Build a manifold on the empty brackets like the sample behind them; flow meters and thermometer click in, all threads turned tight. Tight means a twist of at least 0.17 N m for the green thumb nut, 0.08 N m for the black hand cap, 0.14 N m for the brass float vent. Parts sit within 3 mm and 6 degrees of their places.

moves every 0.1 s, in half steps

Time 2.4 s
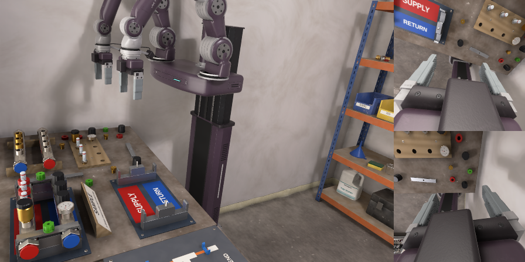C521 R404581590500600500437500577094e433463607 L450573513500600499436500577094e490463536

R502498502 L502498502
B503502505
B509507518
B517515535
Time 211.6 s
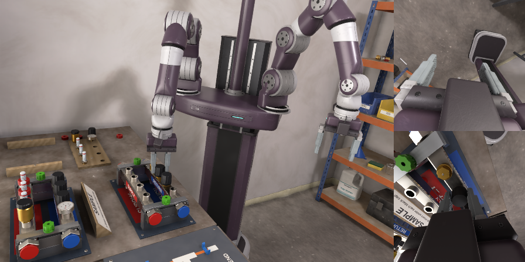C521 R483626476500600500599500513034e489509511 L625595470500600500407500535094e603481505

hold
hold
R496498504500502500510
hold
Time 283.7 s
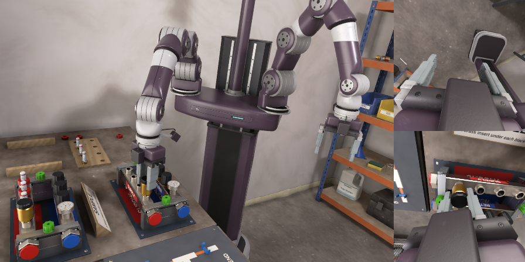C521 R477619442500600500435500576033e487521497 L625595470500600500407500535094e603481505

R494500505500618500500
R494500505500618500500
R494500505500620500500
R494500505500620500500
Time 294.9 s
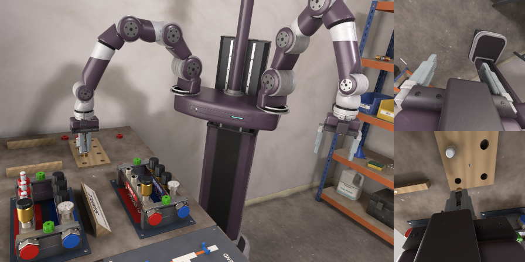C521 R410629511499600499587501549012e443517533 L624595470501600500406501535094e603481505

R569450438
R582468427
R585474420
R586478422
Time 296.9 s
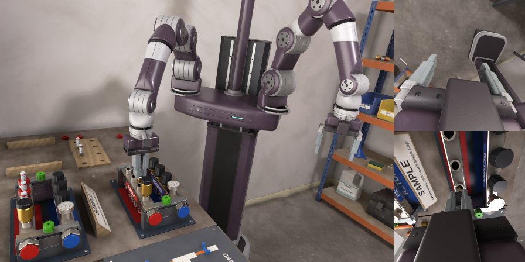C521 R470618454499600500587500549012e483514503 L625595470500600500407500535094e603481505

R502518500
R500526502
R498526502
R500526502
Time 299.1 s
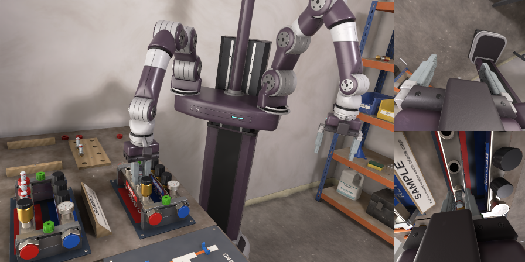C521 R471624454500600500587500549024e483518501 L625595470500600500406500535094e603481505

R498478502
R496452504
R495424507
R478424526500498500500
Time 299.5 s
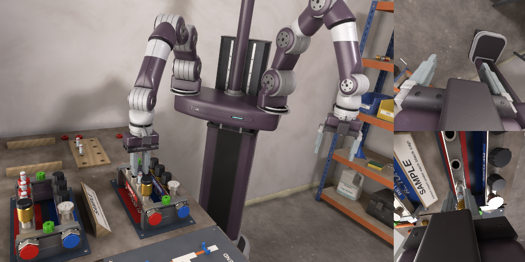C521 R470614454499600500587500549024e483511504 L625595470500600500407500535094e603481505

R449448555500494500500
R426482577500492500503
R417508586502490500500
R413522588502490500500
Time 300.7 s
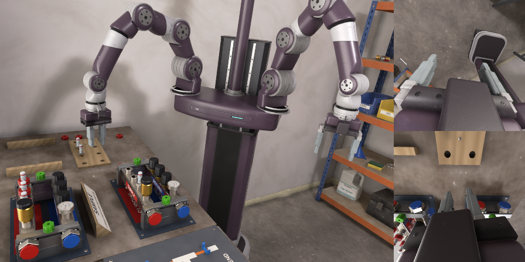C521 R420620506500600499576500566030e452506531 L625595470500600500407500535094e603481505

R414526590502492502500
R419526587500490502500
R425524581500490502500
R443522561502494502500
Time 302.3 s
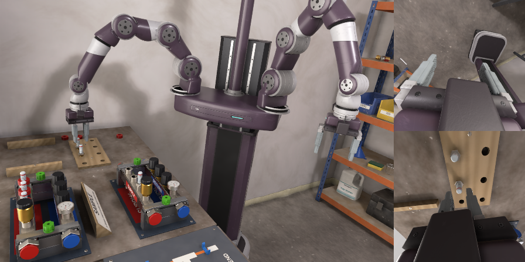C521 R398630530500600500585500552030e437517544 L624595470500600500407500535094e603481505

R500524502500508500500
R502524502
R502534500
R502542500
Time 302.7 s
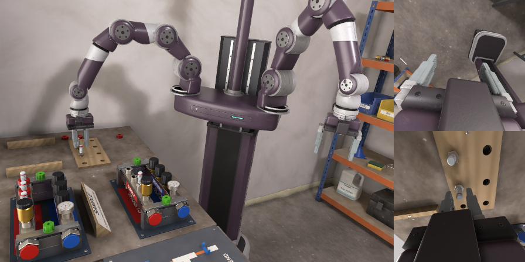C521 R398636530500600500587500549030e435522543 L624595470500600500407500535094e603481505

R502538502
R500524502500500500479
R502510502
hold
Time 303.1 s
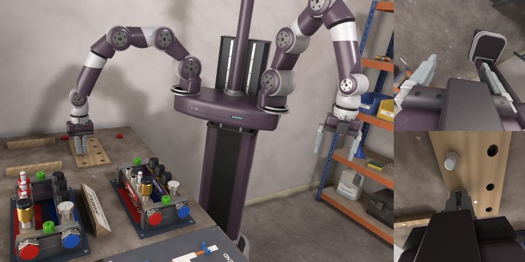C521 R398642530500600500587500549012e433527542 L624595470500600500407500535094e603481505

hold
hold
hold
R502488502
R502468500
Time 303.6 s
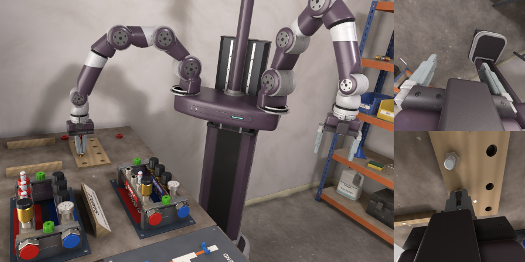C521 R398641530500600500587500549012e433526542 L624595470501600500407501535094e603481505

R509438491
R522420480
R548430458
R572452433
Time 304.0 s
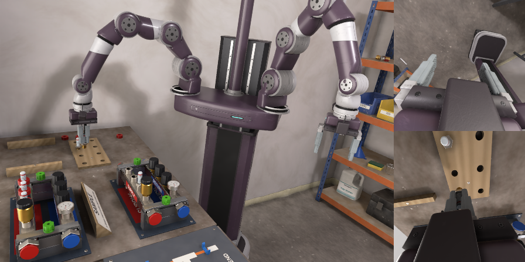C521 R406627523500600500587500549012e440514540 L624595471501600500406501535094e603481505

R584468422
R587474418
R587478418
R589478418
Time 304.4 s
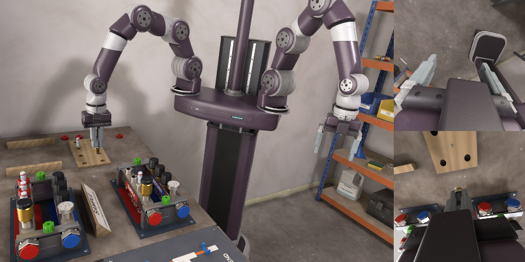C521 R424621504499600501587500549012e453507530 L624595470501600500407501535094e603481505

R587478420
R589480420
R587480418
R589478418
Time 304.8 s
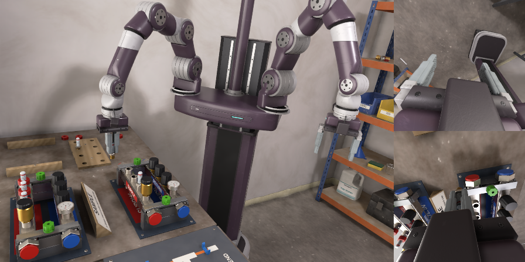C521 R443617486499600501587500549012e465504521 L625595470501600500407501535094e603481505

R587478420
R587480420
R578490427
R567502438
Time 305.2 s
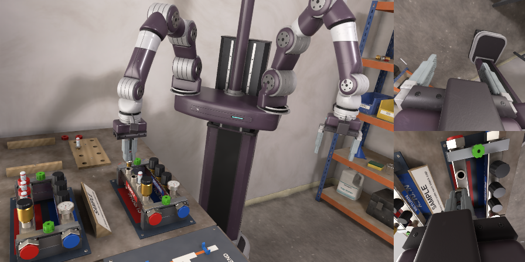C521 R460614469499600501587500549012e476505513 L625595470500600500407500535094e603481505

R541516462
R517526486
R504518498
hold
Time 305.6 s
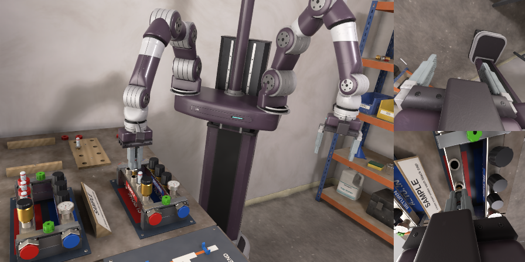C521 R464618466500600501587500549012e479509508 L625595470500600500407500535094e603481505

R498498502
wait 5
R498498502
hold
hold
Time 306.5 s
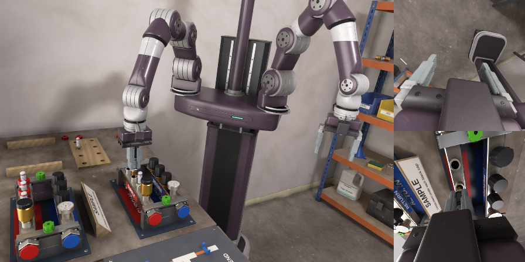C521 R464618466500600500587500549012e479509508 L625595470500600500407500535094e603481505

hold
R500508504
R500516504
R500522504
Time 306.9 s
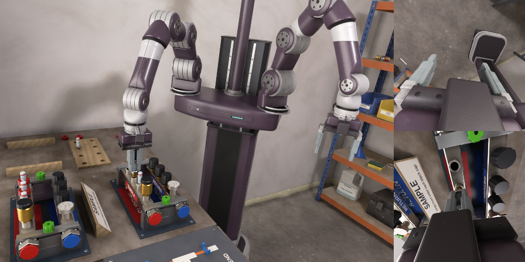C521 R464621466500600500587500549012e478510508 L625595470500600500407500535094e603481505

R500524502
R498524502
R500524504
R500522504
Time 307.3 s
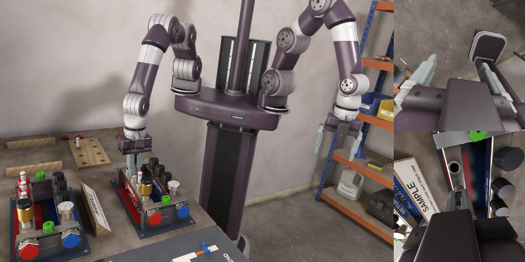C521 R464624466499600500587501549013e478513506 L625595471500600500406500535094e603481505

R500528504
R498530504
R498528504
hold
hold
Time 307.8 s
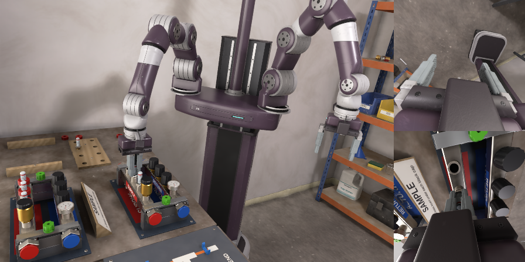C521 R464625466500600500587500549013e478514506 L625595471500600500407500535094e603481505

R498520504
R498510504
R498502504
R500496504
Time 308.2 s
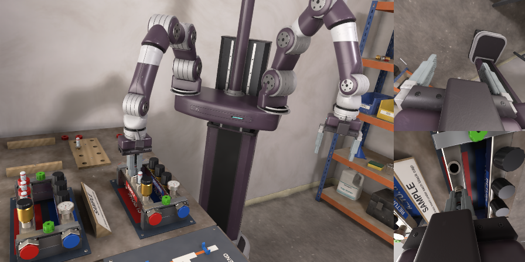C521 R464625466500600500587500549012e478513506 L625595470500600500406500535094e603481505

R500494504
hold
hold
hold
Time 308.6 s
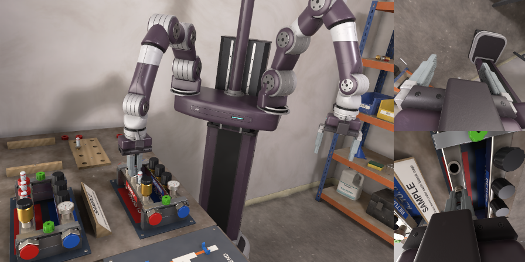C521 R464625466500600500587500549012e478513506 L625595470500600500407500535094e603481505

R498494504500500500512
hold
hold
hold
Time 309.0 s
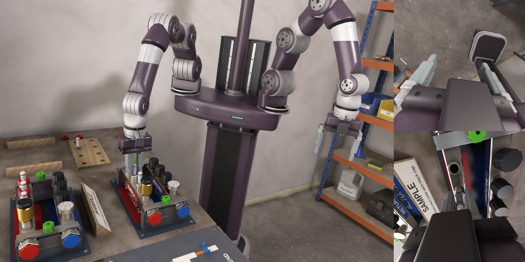C521 R464624466500600500587500549024e478512507 L625595470500600500406500535094e603481505

R500492500
R500476500
R498450504
R495420508500498500500
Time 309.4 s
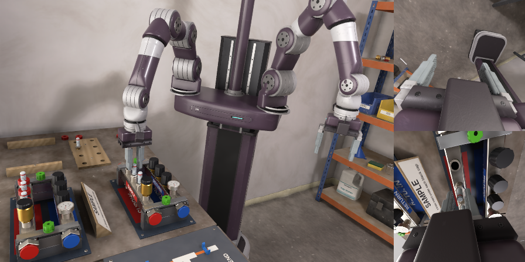C521 R463616466500600500587500549024e479509509 L625595470500600500407500535094e603481505

R474420528500496500500
R445452559500494500500
R423486581500492500503
R414512590502490500500
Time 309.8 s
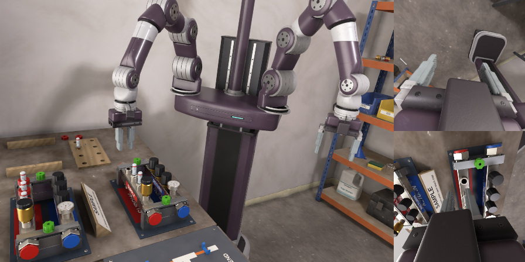C521 R451608479500600499585501553027e475499519 L625595470500600500406500535094e603481505

R412522592502490500500
R414526592502490500500
R414526592500490502500e450516543 Le500498500
R414526594500490502500
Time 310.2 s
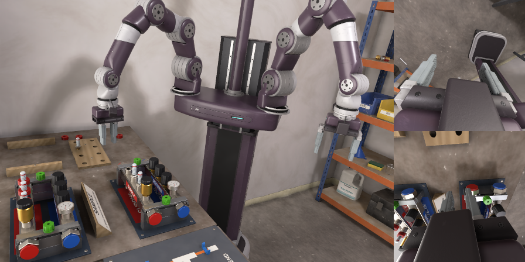C521 R433614499501600499580500560027e463501528 L625595470500600500407500535094e603481505

R414526594502490502500
R414526592502490502503
R414526590500490502500
R414526592500490502500
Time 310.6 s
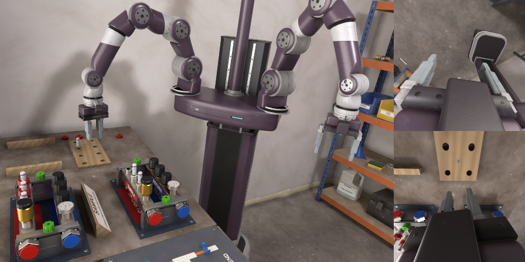C521 R414619518501600499575500566030e451505537 L625595470500600500407500535094e603481505

R412526594502490502500
R412526594502490502500
R418526590502490502500
R425524581500492504500
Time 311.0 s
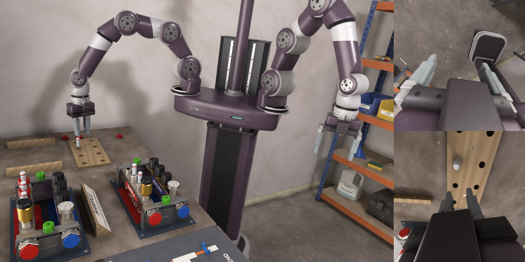C521 R396625538501600499570500571030e439513548 L624595470500600500407500535094e603481505

R441524563500494504500
R467524537502496502500
R487518517
R497508506
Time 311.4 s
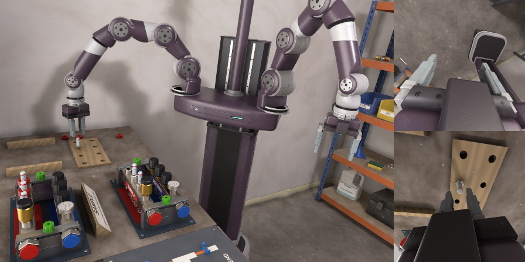C521 R390630545501600500569500573030e433519553 L624595470500600500406501535094e603481505

hold
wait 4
R502498500
hold
hold
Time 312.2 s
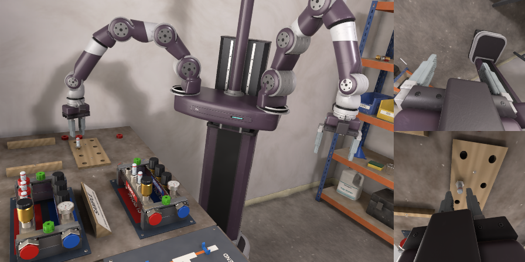C521 R390630545500600500569500573030e433519553 L624595470500600500407501535094e603481505

hold
R502488502500502500500
R502480502500508500500
R502490502498528500500
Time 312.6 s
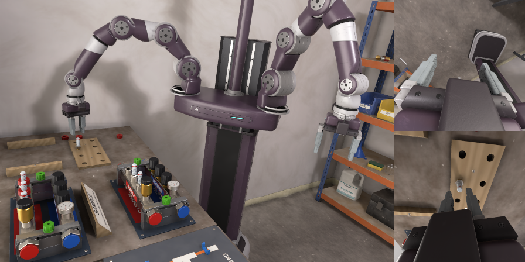C521 R390627545500600500572500569030e434518553 L624595470500600500407501535094e603481505

R502508502498544500500
R502520504500538500500
R500524502500522500500
R502524502500510500500
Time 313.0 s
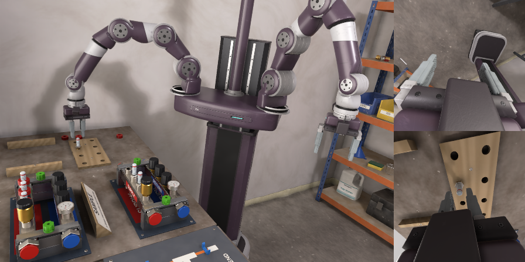C521 R390632545500600500587500550030e433520553 L624595470500600500407501535094e603481505

R502524502
R502534500
R502542500
R502536502
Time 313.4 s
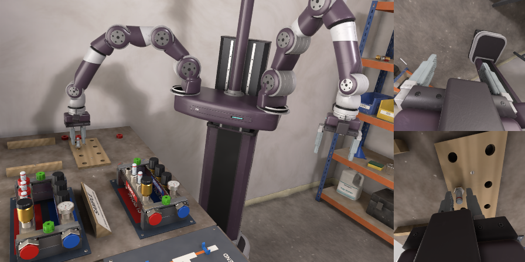C521 R390640545500600500587500549030e430526553 L624595470500600500407500535094e603481505

R500524502500500502479
R500510500
hold
hold
hold
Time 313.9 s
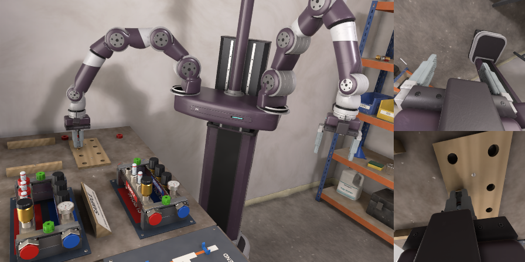C521 R390642545500600500587500549012e430529553 L624595470500600500407501535094e603481505

hold
R502484502
R504466500
R509438491
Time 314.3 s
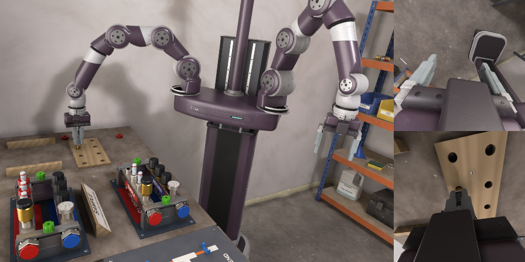C521 R390638545500600500587500549012e431526553 L624595470501600500407501535094e603481505

R522420480
R548432456
R574458431
R585474418
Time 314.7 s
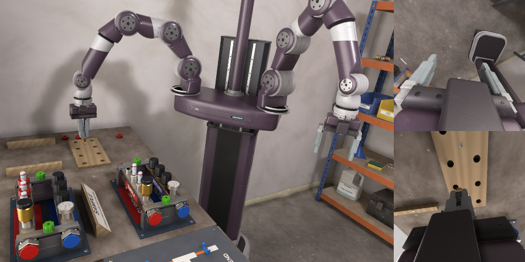C521 R402625533499600500587501549012e439513547 L625595471501600500406501535094e603481505

R587480414
R589484416
R587484418
R589484416
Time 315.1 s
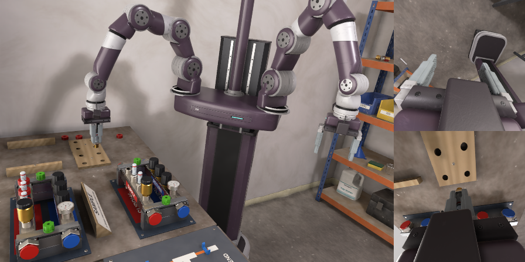C521 R420622514499600500587501549012e451507536 L624595470501600500407501535094e603481505

R589484416
R589484416
R589484418
R589484416498498496500
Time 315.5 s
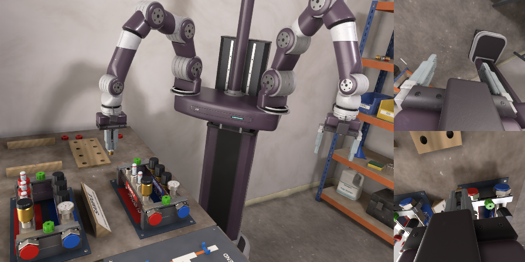C521 R439619496499600501587501549012e463504526 L625595470501600500407501535094e603481505

R587484416
R582484423
R572488431
R548500456
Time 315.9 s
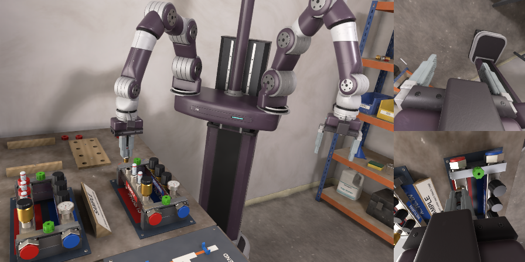C521 R455616480499600500587501550012e473504518 L625595470500600500407500535094e603481505

R524512478
R509510493
hold
hold
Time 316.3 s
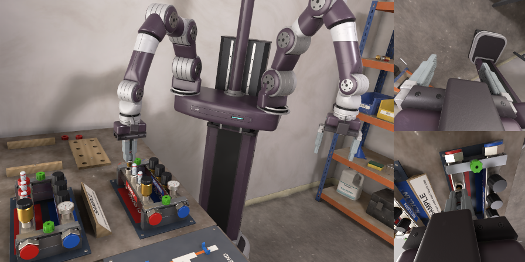C521 R457618478500600500587500550012e475505515 L625595470500600500407500535094e603481505

hold
R498508502
R496518502
R498524502
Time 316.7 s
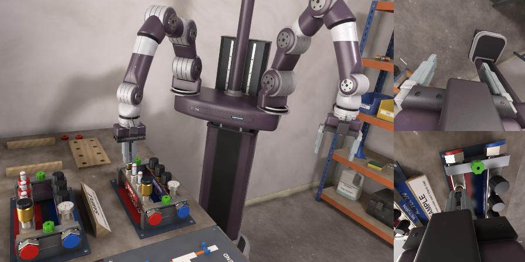C521 R457621478500600500587500550012e474507515 L625595470500600500407500535094e603481505

R500528502
R500526502
R498522502
R498522502
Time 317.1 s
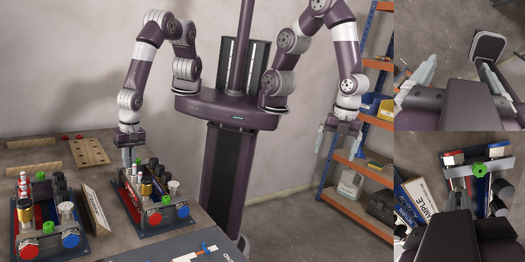C521 R457625478500600500587500550012e473510512 L625595471500600500407500535094e603481505

R498528502
R498530502500502500500
hold
hold
R498520502
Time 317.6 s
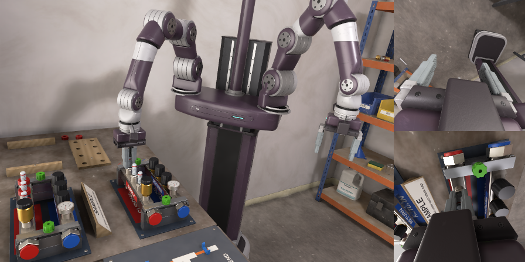C521 R457625478500600500587500550012e473511512 L625595471500600500407500535094e603481505

R498512502
R498502502
R498494502
R498492502
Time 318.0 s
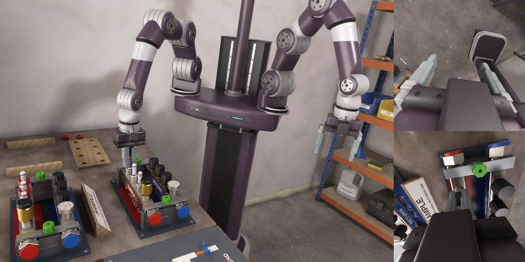C521 R457625478500600500587500550012e473510513 L625595470500600500406500535094e603481505

hold
hold
R498492502500500500512
hold
hold
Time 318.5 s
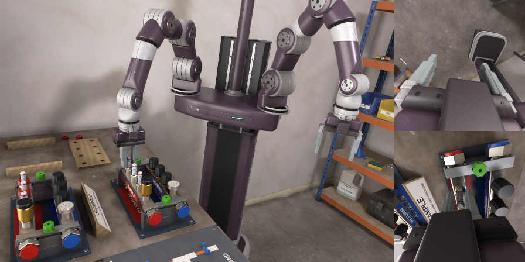C521 R457624478500600500587500550024e473509513 L625595470500600500407500535094e603481505

R500498502
R500492500
R500478500
R499456506
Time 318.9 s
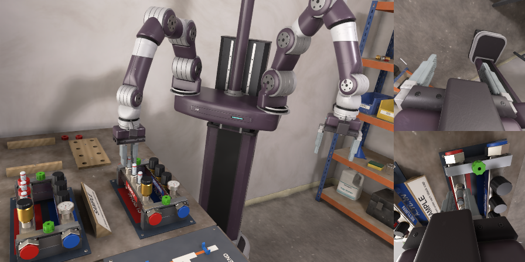C521 R457621478500600500587500550024e474508514 L625595470500600500407500536094e603481505

R495428514
R484432542500502500500
R467466579500506500500
R453496603500508500500
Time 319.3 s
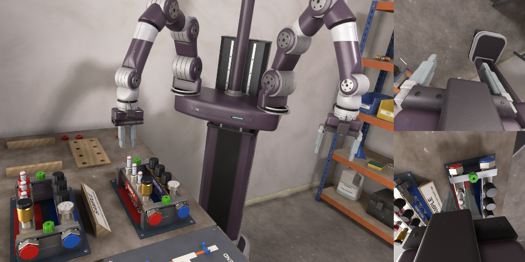C521 R452610489500600499588501547024e474498524 L625595470500600500407500535094e603481505

R448506611502508500500
R448510615502508500500
R452510615502508500500
R454510616502508502500
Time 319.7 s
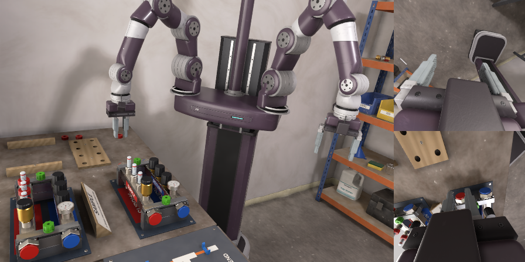C521 R441612513500600499591500542024e467495536 L625595470500600500407500535094e603481505

R454510616502508502500
R456510618502508502503
R460510620502508502500
R464510620502508500504
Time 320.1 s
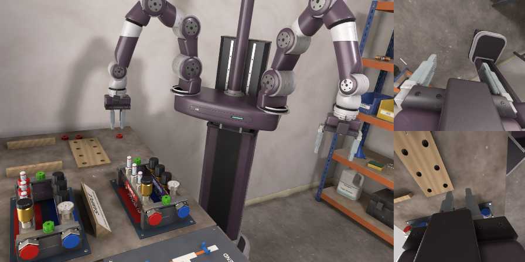C521 R433614539500600498593501536031e461494549 L625595470500600500407500535094e603481505

R468510619502508500500
R471512623502508502505
R477510623504508502500
R478512620504508502505
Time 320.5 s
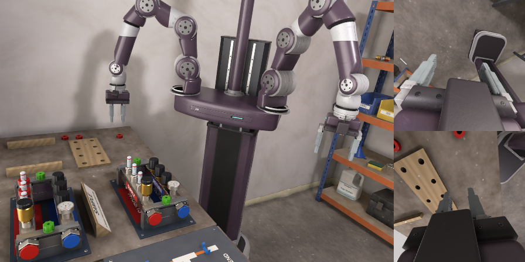C521 R427617564500600499595501531041e456496564 L625595471500600500407500535094e603481505

R480516620502508500500
R484528610502506500503
R486548594504506502500
R490566569
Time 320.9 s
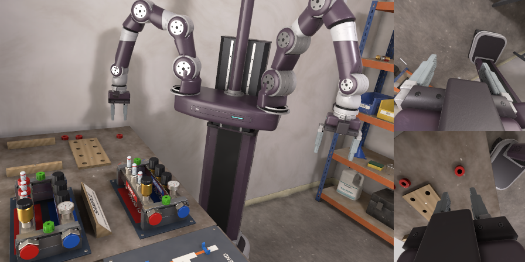C521 R424625586500600499596501526044e450502578 L625595471500600500407500535094e603481505

R494578543502504500500
R498570520502502500500
R501552508
R502530502
